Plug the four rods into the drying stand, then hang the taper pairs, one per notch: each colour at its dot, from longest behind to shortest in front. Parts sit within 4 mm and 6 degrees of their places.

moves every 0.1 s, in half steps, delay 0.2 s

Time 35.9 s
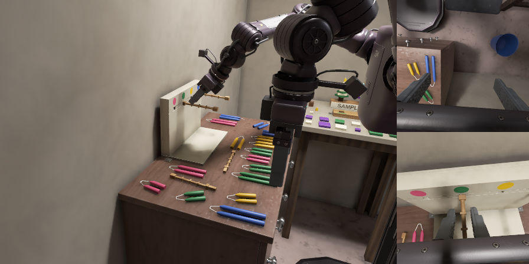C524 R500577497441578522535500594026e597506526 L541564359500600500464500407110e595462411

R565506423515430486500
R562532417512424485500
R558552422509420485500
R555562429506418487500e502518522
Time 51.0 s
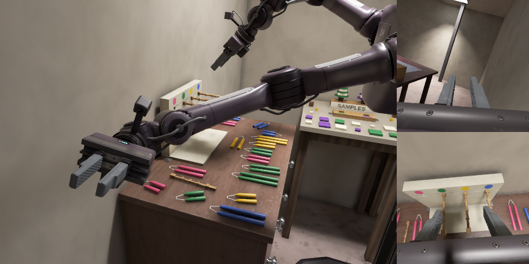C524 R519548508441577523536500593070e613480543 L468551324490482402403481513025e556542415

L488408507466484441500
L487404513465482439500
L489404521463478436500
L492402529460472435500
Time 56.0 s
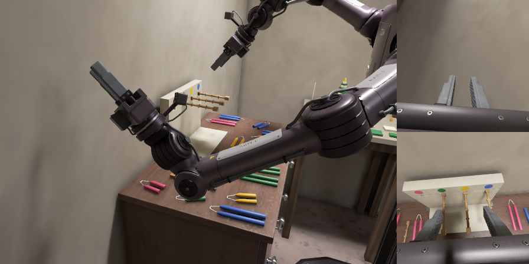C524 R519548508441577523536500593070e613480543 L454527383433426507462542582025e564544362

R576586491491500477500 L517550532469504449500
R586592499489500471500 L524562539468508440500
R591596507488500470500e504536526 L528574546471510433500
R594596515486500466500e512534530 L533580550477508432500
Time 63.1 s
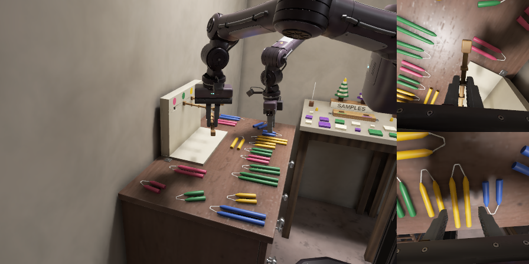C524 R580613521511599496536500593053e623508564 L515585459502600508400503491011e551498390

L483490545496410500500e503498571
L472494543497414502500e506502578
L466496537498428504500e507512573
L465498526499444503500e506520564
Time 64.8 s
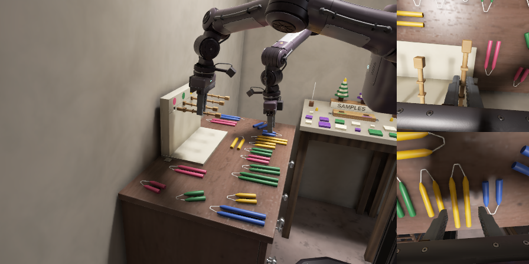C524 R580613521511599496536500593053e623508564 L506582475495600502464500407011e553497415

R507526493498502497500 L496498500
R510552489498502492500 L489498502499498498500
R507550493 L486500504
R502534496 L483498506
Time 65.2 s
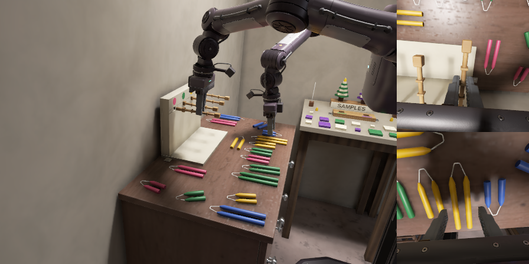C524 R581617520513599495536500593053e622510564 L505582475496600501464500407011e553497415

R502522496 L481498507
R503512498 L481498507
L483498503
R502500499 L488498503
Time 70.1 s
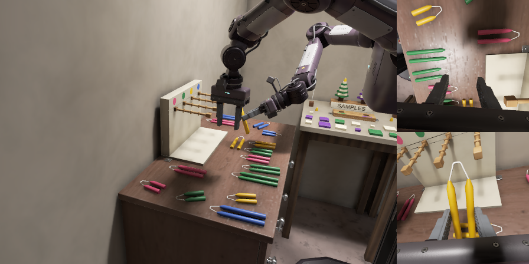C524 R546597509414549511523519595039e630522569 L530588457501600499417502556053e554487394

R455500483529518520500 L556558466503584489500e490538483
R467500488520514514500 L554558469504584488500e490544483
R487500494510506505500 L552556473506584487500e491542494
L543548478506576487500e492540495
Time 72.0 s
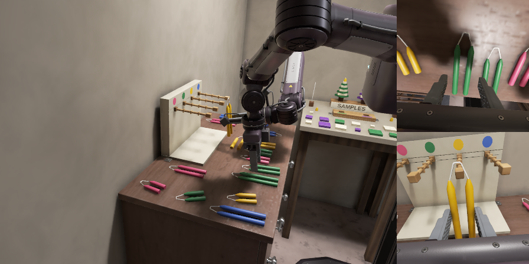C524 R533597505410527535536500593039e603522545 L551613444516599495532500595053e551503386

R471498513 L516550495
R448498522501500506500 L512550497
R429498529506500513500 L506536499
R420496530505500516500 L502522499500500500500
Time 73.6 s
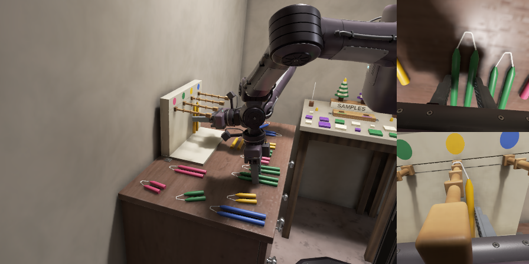C524 R501601517408516536536501593039e604536542 L553625443516599495532500595039e549511389

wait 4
R503498501500500500514
hold
hold
hold
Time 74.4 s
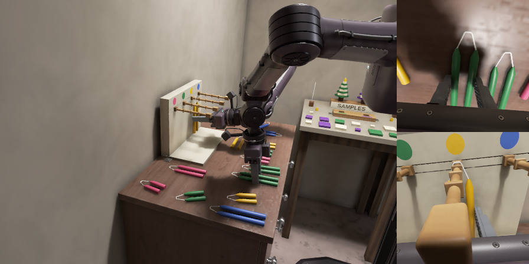C524 R501601517408516536536501593039e604536542 L553625444516599494532500595039e549510389

hold
hold
R520500497499498498500 L503488501502500503500
R549504491495498496500 L500466504504500507500
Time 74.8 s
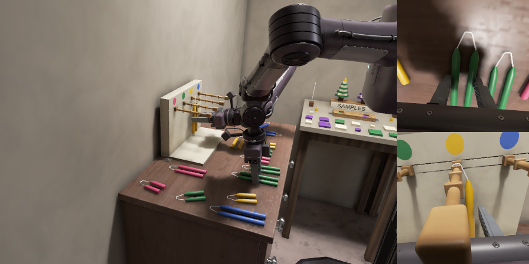C524 R501601517408516536536501593053e604536542 L553625444516599494532500595039e549510389

R567512513485496491500 L491450520515502517500
R570526553473490486500 L477444542531502535500
R563532591468488482500e600502598 L464444564541502548500e514500438
R554534603467488476500e613496593 L456448578545502554500e511512453
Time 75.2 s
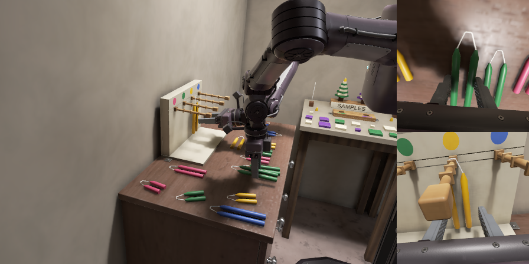C524 R509602518408522533535504594053e608534548 L552619445509600500533497594039e550507385

R545532604467488469500e601476574 L452454583543500558500
R538528596469488460500e582462553 L451458581538498561500
R535524589471486452468e553456533 L454464578530496564500
R533518581474486446500 L457468571522494566500
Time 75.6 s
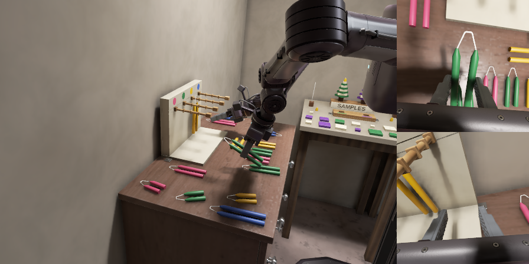C524 R521609538412544517529522593053e630531567 L542608461471591530538482591039e553507375

R529512574476486437500 L461472566516490568500
R529508562479486431500 L464476564511486568500
R523500549483486433500 L468480555507486566500
R519498535487486437500 L471486541504488556500
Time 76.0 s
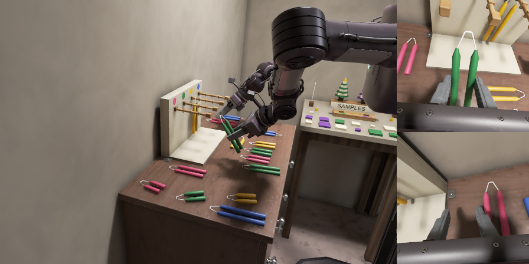C524 R527614555431572499529529591044e636521572 L533601475436565541542485589039e549512388

R515496521491488447500e382488418 L482490528502490538500
R508492509495492461500 L493496511502496518500
R503492501498496478500
R502496496 L502496496
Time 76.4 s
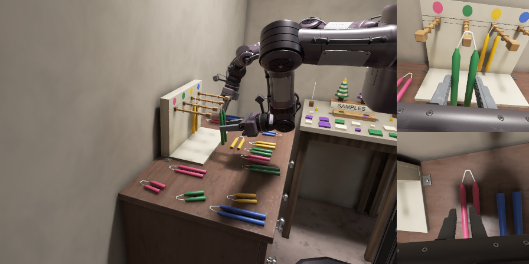C524 R533615566477596482534526590021e617516561 L526598487410526535536500593039e550519411

hold
R504498500502498499500
hold
hold
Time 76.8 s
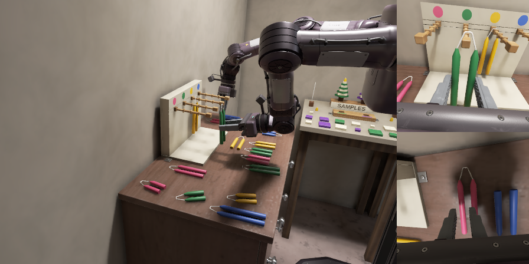C524 R533614566487597480535523591021e610517553 L526597487410524535536500593039e550519412

hold
hold
R503496493 L501498495
R503496493 L501500495
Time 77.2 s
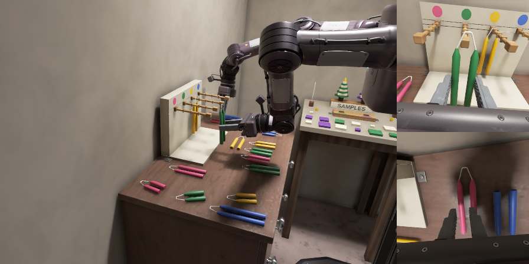C524 R532615567488597480534523591021e609517553 L525597488410524535536500593039e550519412

R503498493 L501500495
hold
hold
R504500495 L499496498
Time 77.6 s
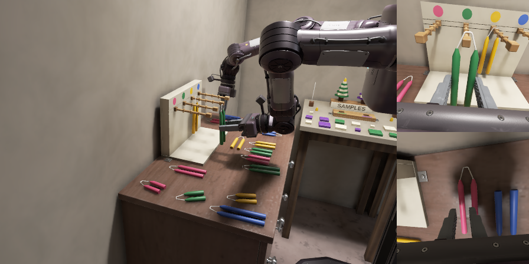C524 R532614566488597481534523591021e609517553 L526598487410524535536500593039e550519412

R500518488500502500500 L489494505
R497538483 L471492511501498502500
R497540483 L447494521503498505500
R500532488 L428496528504500507500
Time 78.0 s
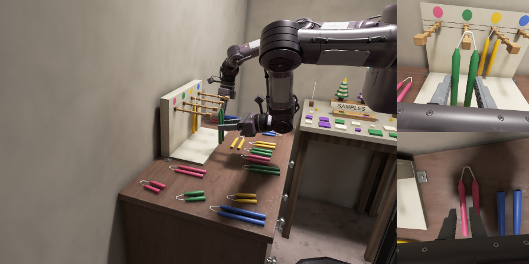C524 R532616565487597481535523591021e609518552 L524597488410524535536500593039e550518412

R502522492 L422494529504502510500
R504512495501502502479 L423494528504500510500
L426494529
R505498497 L431496526
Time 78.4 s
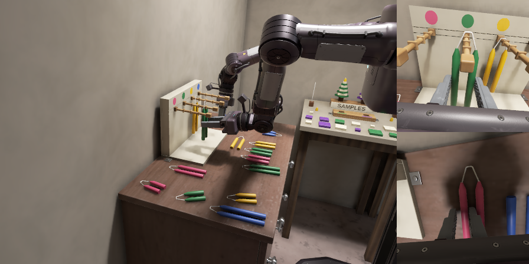C524 R531624563487597481535523591021e607524549 L507596494408517535536500593039e552515419

R503498498 L453502515
L477510505
L496518500
L502520499
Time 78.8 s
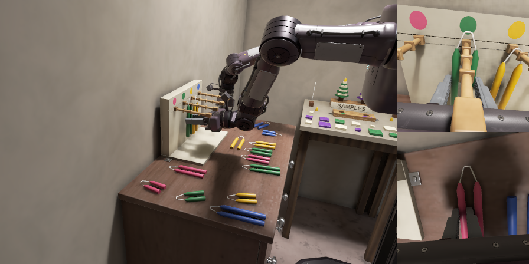C524 R531625563487597481536523591012e607524550 L494596499408516535535500594039e553516424

hold
L501502497
hold
hold
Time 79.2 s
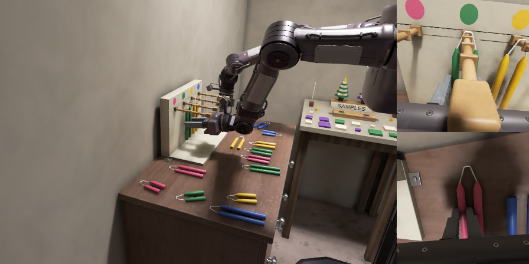C524 R531625563487597481536523591012e607524550 L494600500408516535536500593039e554519426

hold
hold
R505498497
R506498499
hold
hold
hold
L502498496500500500514
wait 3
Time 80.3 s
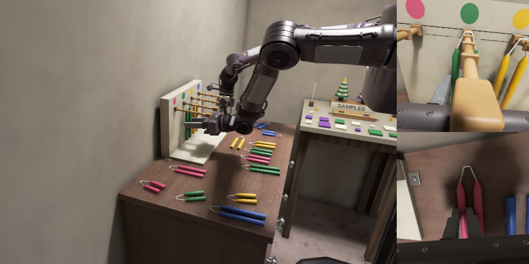C524 R531625563487597481536523591012e607524550 L494600499408517535536500593039e554519426

hold
L502498499
R507486496 L518498491
R509464495 L549498480
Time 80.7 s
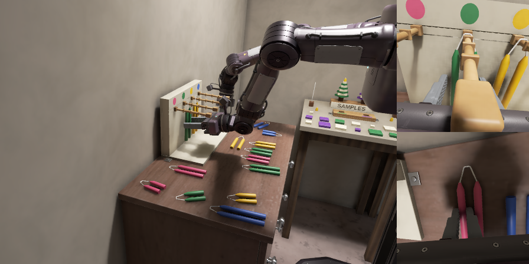C524 R531625563487597481536523591012e607524550 L494600499408516535536500593053e554519426

R512454481496498505500 L567504457495500489500
R518458456494498513500 L572514430488500470500
R523468430493498523500e576492566 L563520408482500455500
R521470412494498532500e588514568 L551522392480500449500
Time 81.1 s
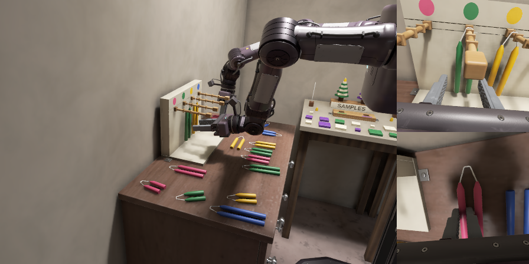C524 R532618561484597479534525591012e610519554 L505601493409524535536500593053e552517421

R518470400495498538500 L542522381479500447500
R518470388497498542500 L538520378479498447500e508494364
R517472382498500543500 L534518376480498449500e518498369
R514474377501500544500 L532518372481498450500e531502378
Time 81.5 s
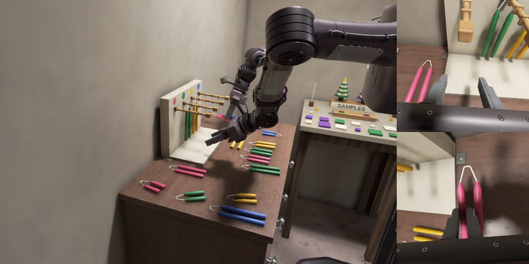C524 R537612541461589476525535590012e630519569 L516606470425560528536501593053e549512394

R509474377504500545500 L530516374481498450500e538502393
R504476380508502544500 L530512374481498450500e542494408
R496478383511504545500 L532508375481498450500e539486429
R491478386515506544500 L532508372481498450500e537484442
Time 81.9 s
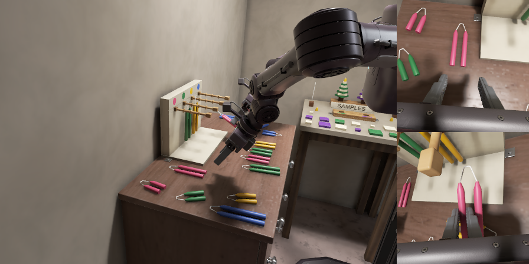C524 R539606515434572478513540591012e640524573 L522609443452586517535500594053e555512367

R486478396518506541500 L529506372481496450500e534494451
R482480405519508538500 L530504374483496449500e526510465
R478484415519510535500 L529508386484496451500e514512480
R474484422521510534500 L524514408486498457500
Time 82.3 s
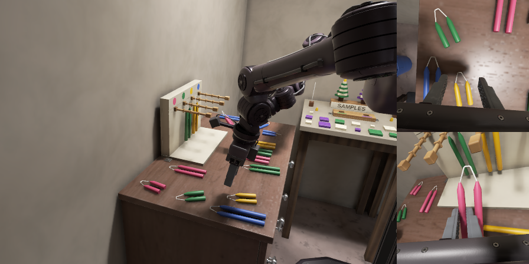C524 R536602491414550488506531595012e630533567 L529610416486599505533500594053e564509352

R463482429525512534500e396526376 L516514438488498470500
R454480432529516536500e413542354 L510506475493498485500
R450480441527516537500e437542355
R449480463523514533500e462532380
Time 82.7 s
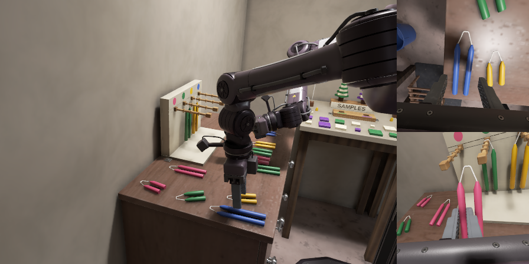C524 R529599474404528503508515599012e608540545 L533613399513599496532499595053e566511350

R461482482516510526500
R484490496507504512500
R499496503
hold
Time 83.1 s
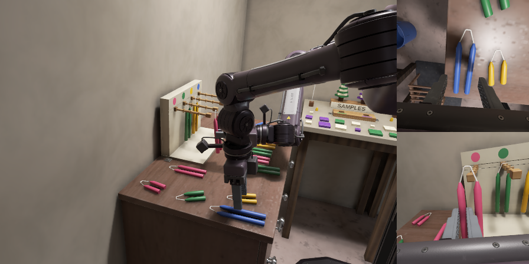C524 R519596466401506514514503599012e598546520 L533613399513599496532500595053e566512350

hold
L502500499
hold
R501498502
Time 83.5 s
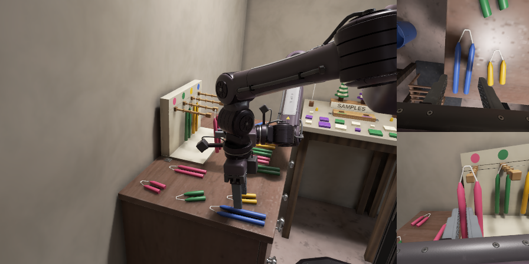C524 R519596467401507514514503599012e598546519 L533613399513599496532500595053e565512351

R502498503
hold
hold
hold
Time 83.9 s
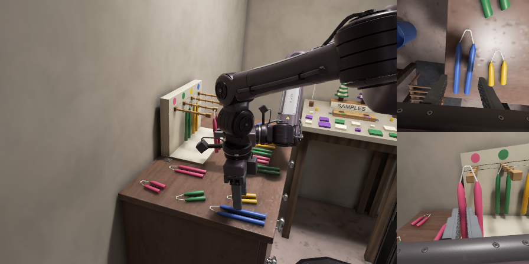C524 R519596467401507514514503599012e598546519 L533613399514599496532500595053e565512351

R490496506 L504532500
R472496512501500502500 L505564501
R450498521502500508500e518528510 L505558501
R429496529506500513500e518534498 L503534501500500500460
R422496534507500515500 L503514501500502500460
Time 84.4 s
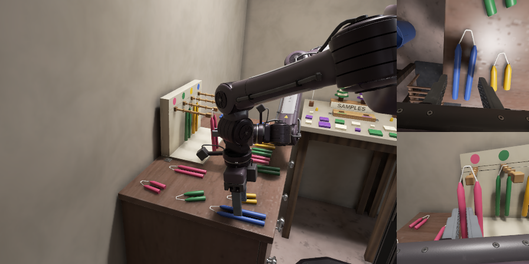C524 R517595468401506514514503599012e599547521 L533618399514599496532500595053e564514352

R421494532506500513500 L503502501501500502460
R424492530502498508500 L503498501501500502460
R432496527 L503498501500500500490
R454502521500500500500 L503498501498500501490
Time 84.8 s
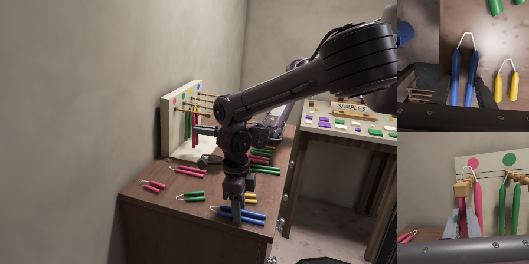C524 R498595475401495515515500599012e601553518 L533625399514599496532500595040e563516354

R478510511 L503498501498500501490
R495514503
R501514502
R504508500
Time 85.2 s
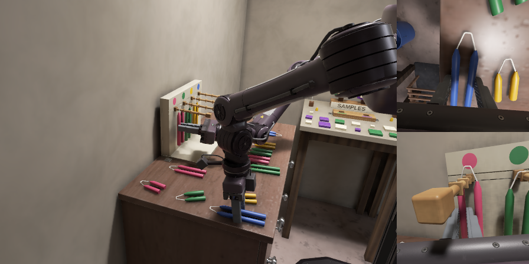C524 R487596479401494514514500599012e602555513 L533625399514599495532500595039e563516354

R504502500
hold
hold
hold
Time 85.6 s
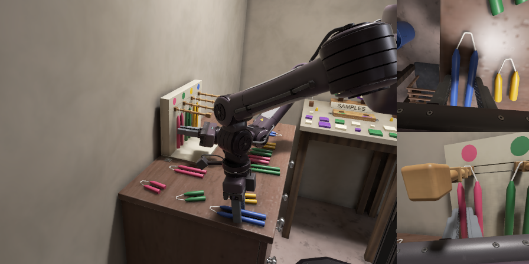C524 R487599479401494514514500599012e602556511 L533625399513599495532500595039e563516354

hold
R504496502 L504498502
L503498505
R502496503
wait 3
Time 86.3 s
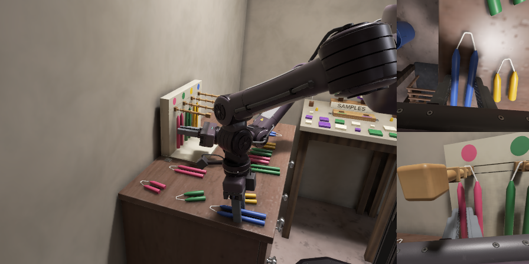C524 R487599479401494514514500599012e602556511 L534625399514599495532500595039e563516354

R505498501500500500510
R505498501500500500506
hold
R503496501
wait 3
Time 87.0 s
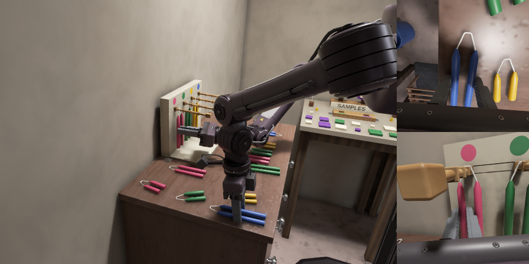C524 R487599479401495514514500599012e602556512 L533625399514599495532500595039e563516354

hold
R520496495 L502484503502500503500
R552496482 L500464507504500507500
R579500484482500502500 L499450529514500515500
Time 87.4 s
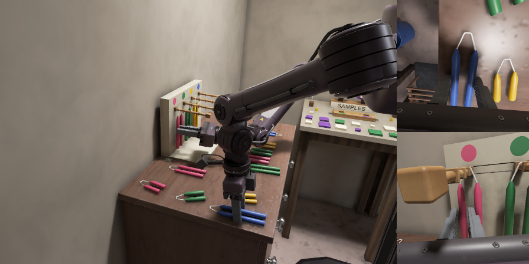C524 R487599479401494514514500599018e602556511 L533625399514599495532500595039e563516354

R593506502452500499500 L496444563527500528500
R589510530430500496500e528508572 L497446595537502538500e539494457
R575510557420502495500e540506588 L500454615539502542500
R561512580416506493500e554508596 L501460624537500541500
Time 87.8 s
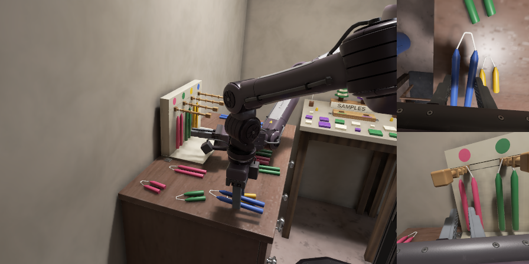C524 R501599476401498515514516598018e604557520 L532616406501600506532494594039e569514347

R551516591415510491500e569508598 L503466627533500538500
R547516596417514490500e578502593 L505468626530500538500
R543514598418516489500e585496589 L508472624527500540500
R540512600420520488500e591492580 L510474623522498540500
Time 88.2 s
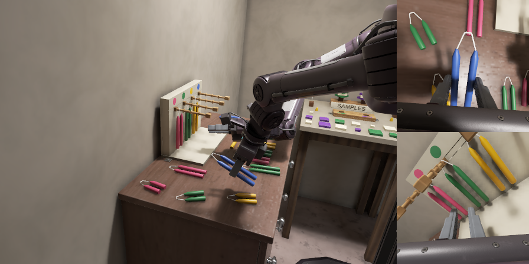C524 R515603492402513516521569570018e616558541 L532607432472590532538479590039e572514344

R538512601423524486500e594488569 L511478622520496540500
R535510600425526485535e589482558 L511480622517496539500
R532510598430530484500e580480547 L512484619514496538500
R529510597433532482500e569480535 L514486618511494538500
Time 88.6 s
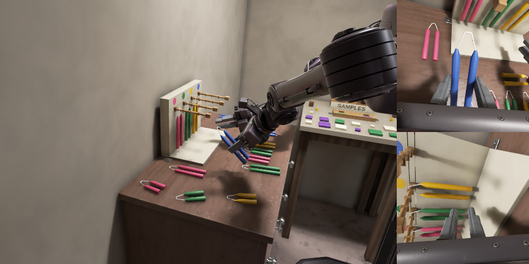C524 R524606514407533517535593514018e636556559 L533602459447572546543476587039e561518356

R530512594435534481500e556478527 L514490615508492540500
R529512593436538480500 L512490615505492539500
R528510591440542478500 L513490617502492538500
R528510591440546475500 L514492615502490538500
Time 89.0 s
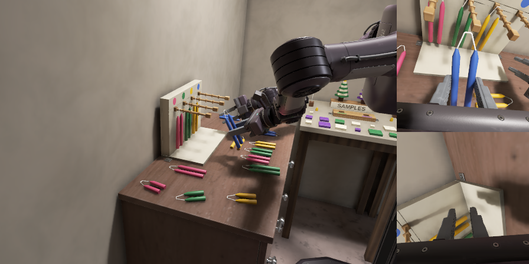C524 R530608535416552516542580458031e652551567 L535599484428550548545481587039e550524386

R528508591444550473500 L515496613501486539500
R526510589447554471500 L513496602499486533500
R524508589449558470500 L510498585495490522500
R523508584454562467500 L506500555493492511500
